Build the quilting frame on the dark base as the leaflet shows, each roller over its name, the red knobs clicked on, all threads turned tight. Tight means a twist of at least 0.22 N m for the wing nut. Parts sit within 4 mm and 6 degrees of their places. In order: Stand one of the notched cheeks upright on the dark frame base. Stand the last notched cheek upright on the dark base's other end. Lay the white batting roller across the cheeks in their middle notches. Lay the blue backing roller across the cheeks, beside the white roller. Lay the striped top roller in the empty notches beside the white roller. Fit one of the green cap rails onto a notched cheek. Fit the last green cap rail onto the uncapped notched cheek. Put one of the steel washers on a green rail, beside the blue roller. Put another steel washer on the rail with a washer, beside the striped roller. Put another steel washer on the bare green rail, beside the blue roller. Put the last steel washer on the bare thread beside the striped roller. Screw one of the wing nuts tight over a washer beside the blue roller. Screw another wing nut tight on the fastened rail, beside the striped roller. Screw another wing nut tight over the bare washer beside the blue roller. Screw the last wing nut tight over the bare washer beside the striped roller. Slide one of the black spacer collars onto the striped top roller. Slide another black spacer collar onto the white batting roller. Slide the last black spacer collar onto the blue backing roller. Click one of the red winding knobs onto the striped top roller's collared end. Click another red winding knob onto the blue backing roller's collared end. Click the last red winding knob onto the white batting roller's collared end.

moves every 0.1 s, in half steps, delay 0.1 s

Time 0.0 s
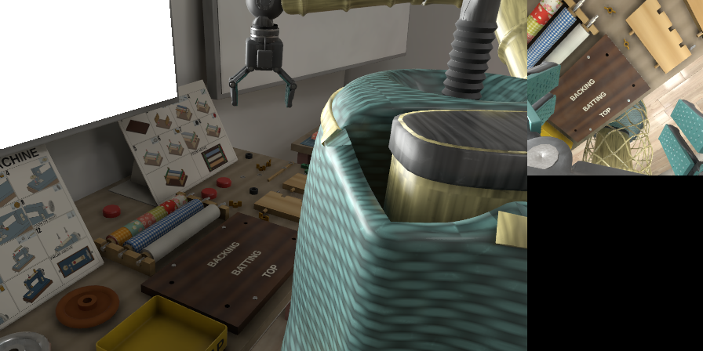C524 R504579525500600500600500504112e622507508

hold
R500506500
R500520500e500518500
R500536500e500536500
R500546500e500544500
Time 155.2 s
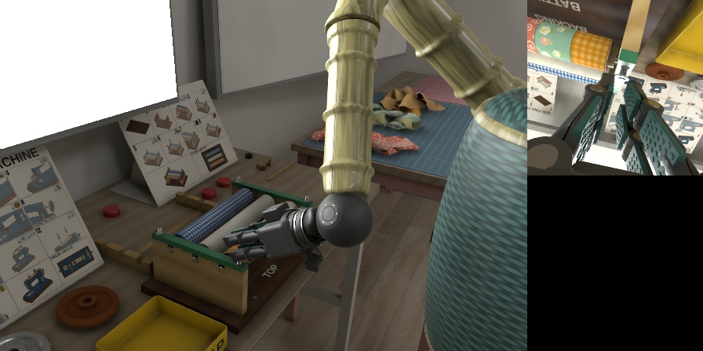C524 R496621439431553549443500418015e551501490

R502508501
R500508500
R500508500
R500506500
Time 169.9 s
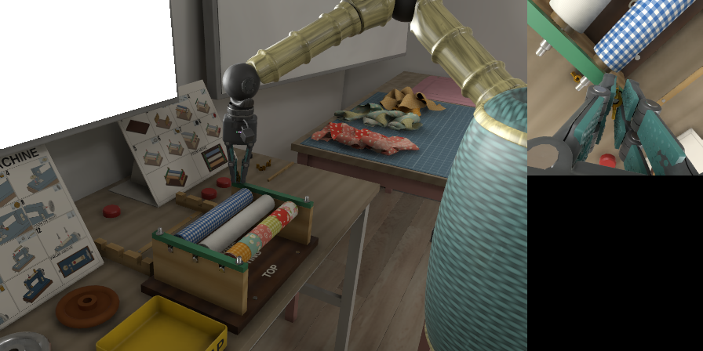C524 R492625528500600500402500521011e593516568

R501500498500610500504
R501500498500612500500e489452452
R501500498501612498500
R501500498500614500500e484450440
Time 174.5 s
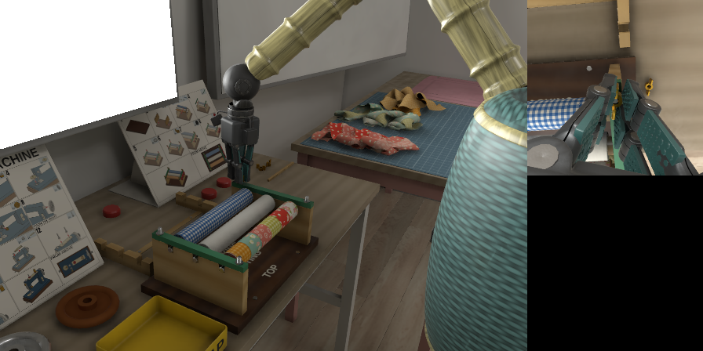C524 R492625528500600500578500563010e584491535

R500500500500448500532
R501500498500398500500e520538572
R502500501500384500500
R499500502500384500500e519552578
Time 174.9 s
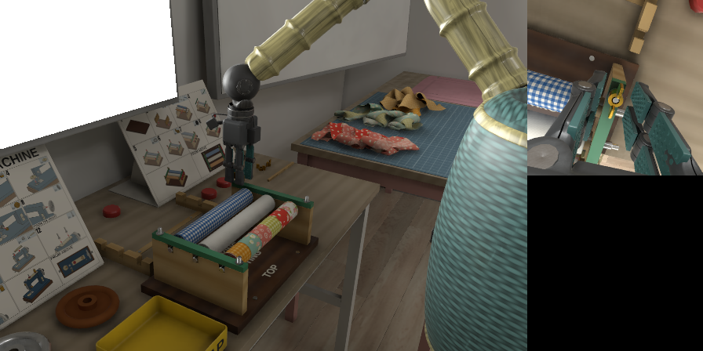C524 R492625528500600500538500592042e586495543

R498498496500382500500
R498500499500382500500e516554567
R500500500500386500500
R500500500500388500500e513552554
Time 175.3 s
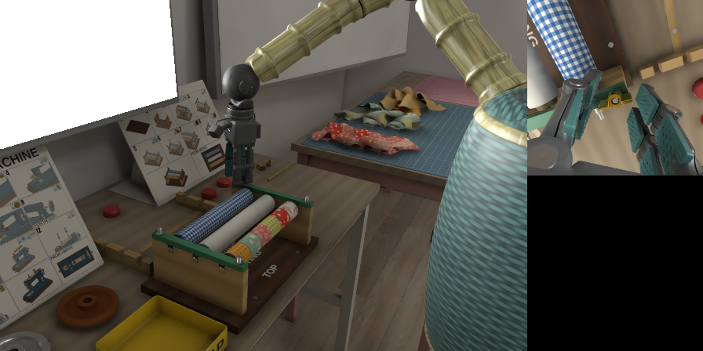C524 R492625528500600500443500582042e591509561

R500500500500390500500
R500500500500394500500e510548543
R500500500500394500500
R500500500500394500500e508544535
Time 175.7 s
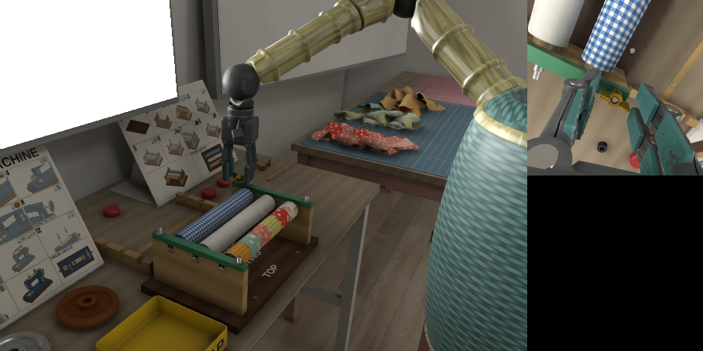C524 R492625528500600500401500513042e593519571

R499500497500394500500
R500500500500396500500e504542528
R500500500500428500466
R500500500500510500500
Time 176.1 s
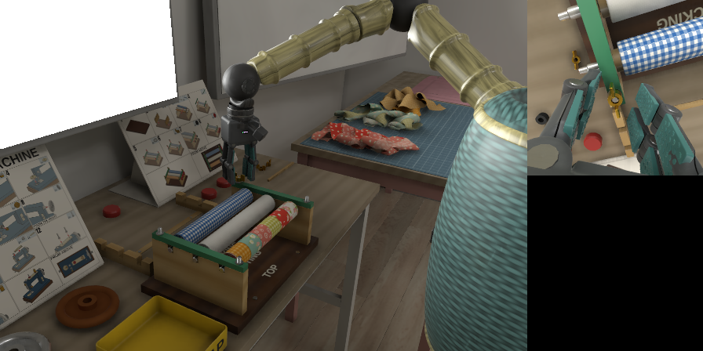C524 R492625528500600500416500445039e594527577

R499500497500580500500e497470482
R500498496500604500500
R501500498500606500500e497458470
R501500498500608500500
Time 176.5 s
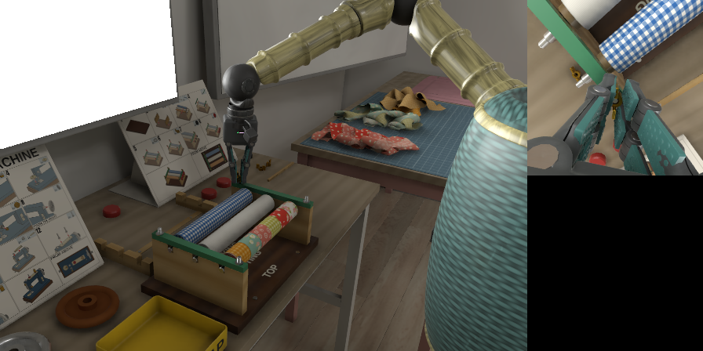C524 R492626528500600500401500511011e593520571

R501500498500606500496e493456464
R501500498500608500504
R500500500500610500500e491454456
R501500498500612500500
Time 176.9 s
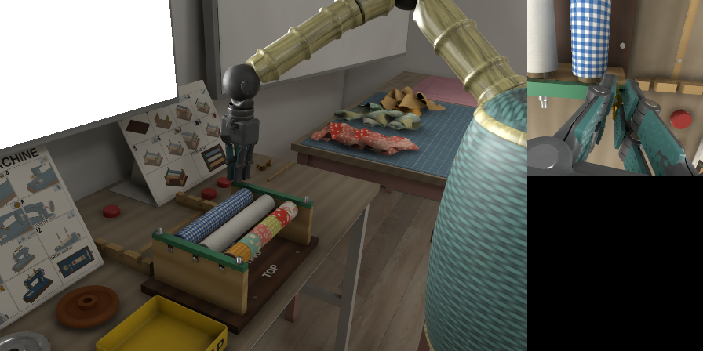C524 R492625528500600500441500581011e591510562

R501500498500616500500e487450444
R501502498498618499500
R500502500498618499500
R501502498501616498500e477452424
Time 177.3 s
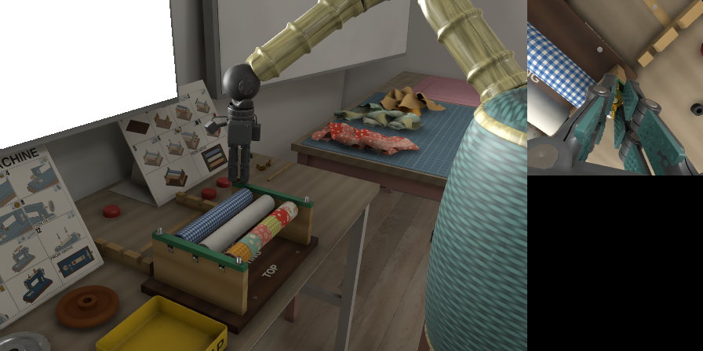C524 R492625528500600499515501599010e589501553

R501502498501616498532
R500502500500554500500
R500498500500458500500
R502498501500400500500e519542571
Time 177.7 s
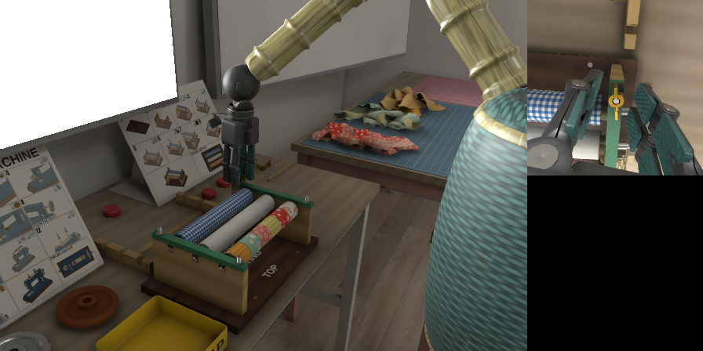C524 R492625527500600500556500583043e586494542

R499500502500384500500
R498500499500382500500e517554575
R498500499502384501500
R500500500502386501500e513554561
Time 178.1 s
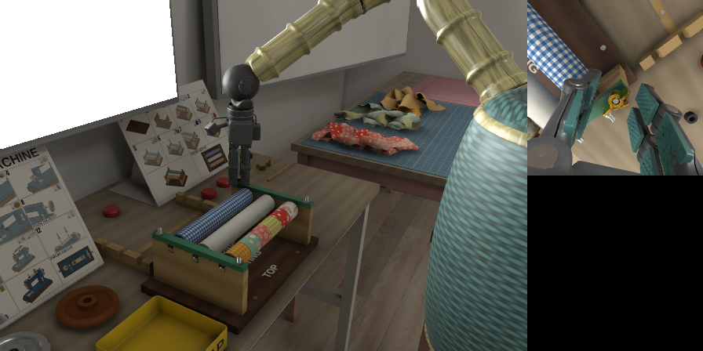C524 R492626528500600500470500595043e590505558

R500500500500388500500
R500500500500388500500
R500500500500392500500e510548543
R501498498500394500500
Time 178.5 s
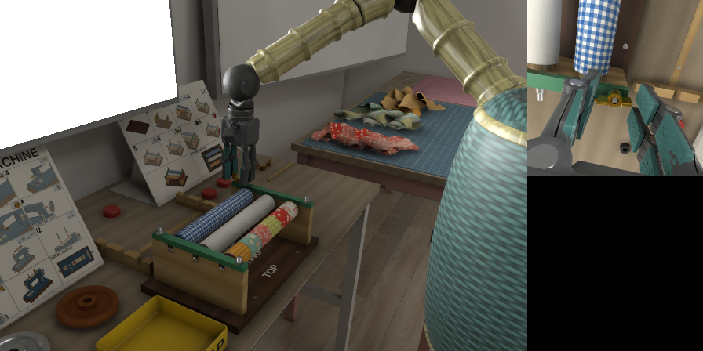C524 R492626528500600500409500541043e592516569

R500500500500394500500e507546536
R498500499500394500500
R500500500500394500500e504542528
R500500500500404500466
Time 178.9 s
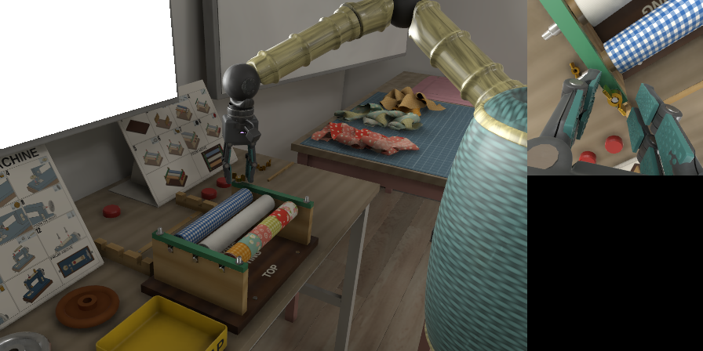C524 R492625528500600500408500461043e594526576

R500500500500476500500e500510507
R499500497500560500500
R499500497500598500500e496464475
R501500498500606500496
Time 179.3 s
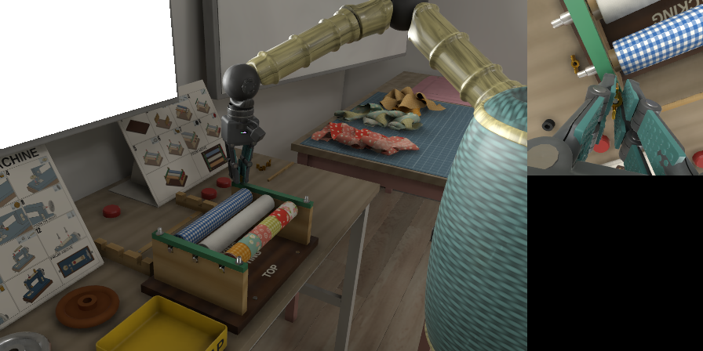C524 R492626528500600500401500483011e593523574

R501500498500606500500e495458469
R501500498500608500500
R501500498500608500504e492456463
R501500498500608500500
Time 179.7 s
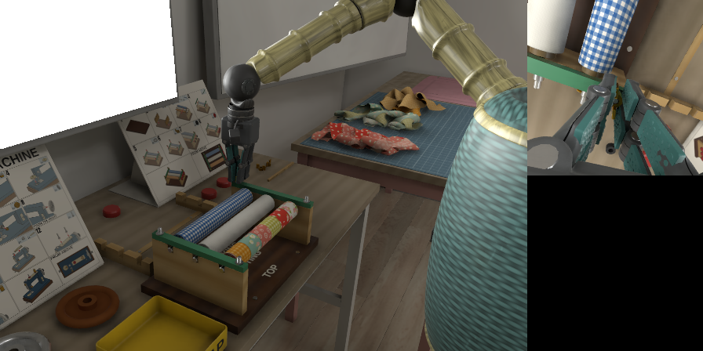C524 R492626528500600500420500560010e592514567

R501500498498612499500e489452452
R501500498499612497500
R501502498501612498500e483452442
R501502498501614498500
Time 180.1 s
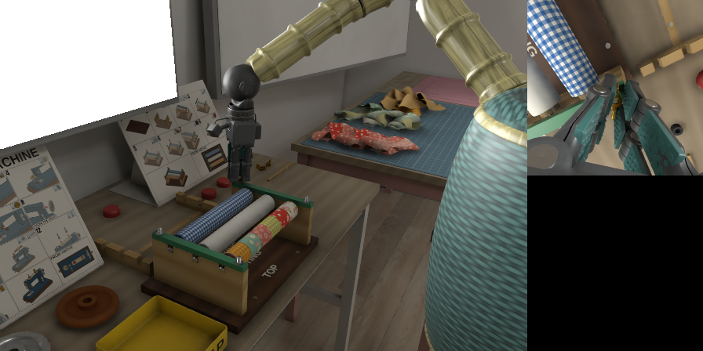C524 R492626528500600500493500600010e590503555

R501502498500616500500e480452431
R501502498501616498500
R501502498501594498532
R501502498501508498500e497498494
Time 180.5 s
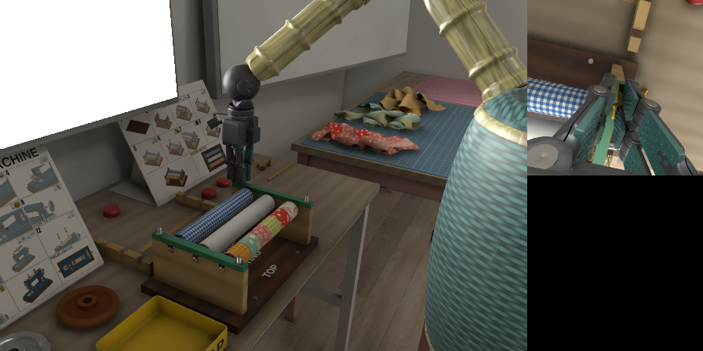C524 R492626528500600500569500573013e585493540

R500500500500424500500e515534557
R500500504500390500500
R499500502500382500500e518552573
R498498496500384500500
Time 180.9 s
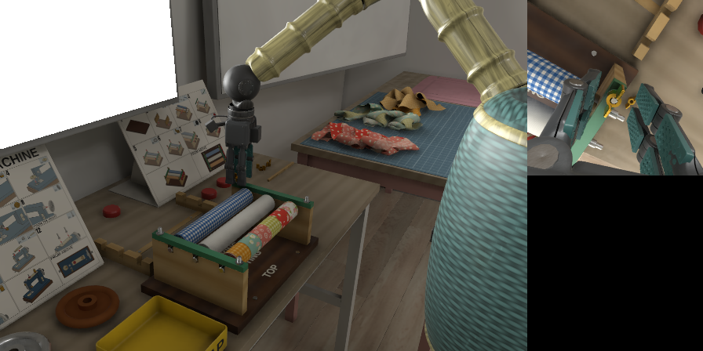C524 R492626528500600500504500600043e589502553

R500500500500388500500e515552562
R502500501500388500500
R500500500500388500500e512552551
R499498497500390500500
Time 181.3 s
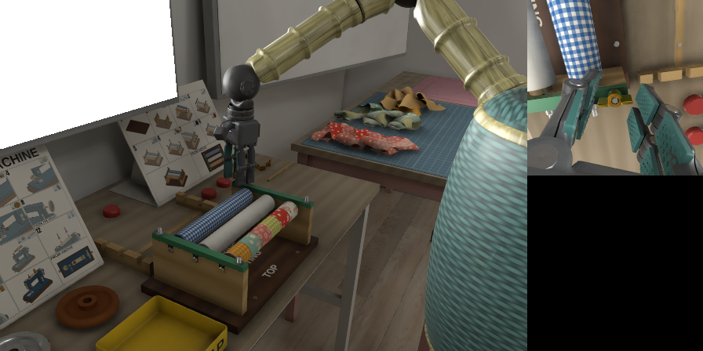C524 R492626528500600500427500568043e592513566

R500500500500394500500e508548542
R500500500500394500500
R500500500500394500500e506544534
R499500497500392500500
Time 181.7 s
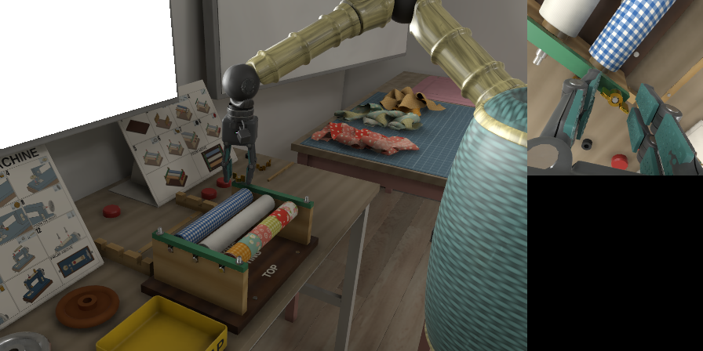C524 R492626528501600500400501493043e593523574

R500500500500394500500e505540526
R500500500500412500500
R500500500499452502500
hold
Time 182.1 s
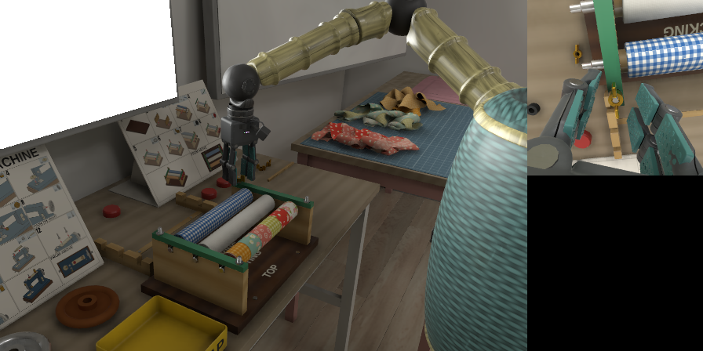C524 R492626528501600500422500438043e594529578

hold
hold
R499502497500546500466e496486491
R501500498500590500500
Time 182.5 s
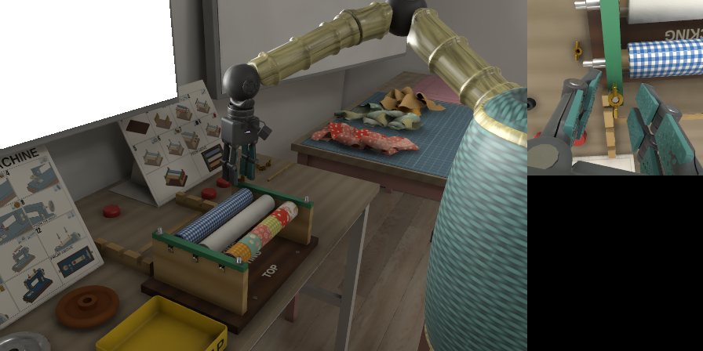C524 R492626528500600499415500448040e594528577

R501498498500604500500e495462474
R501498498500606500500
R500500500498608499496e492460470
R498500499498606499500
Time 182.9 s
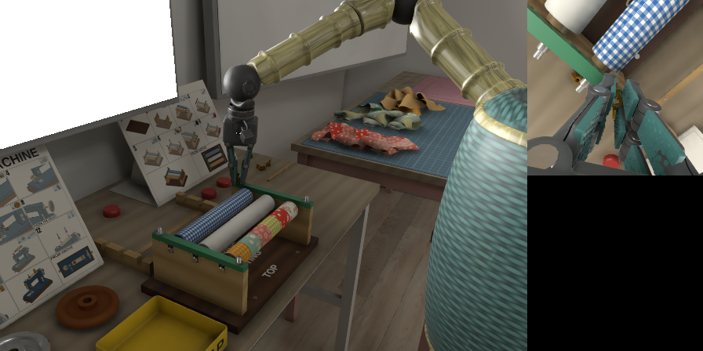C524 R492626528500600500403500526011e593519571

R500500500500608500500e492458463
R501500498501610498500
R501500498501612498500e489452452
R501500498500612500500
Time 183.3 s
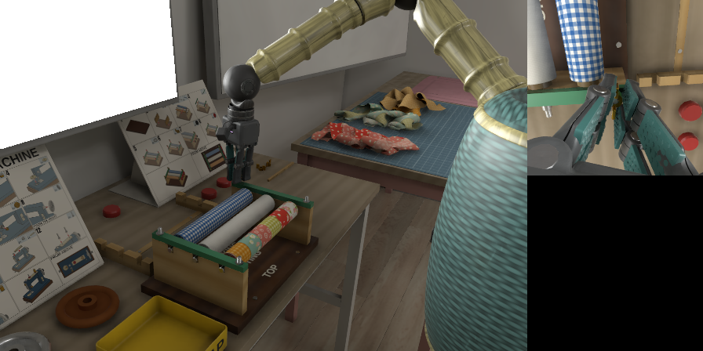C524 R492626528500600500454500589010e591509562

R501500498500612500500
R501500498501614498500e482450436
R501502498501616498500
R500502500498618499500
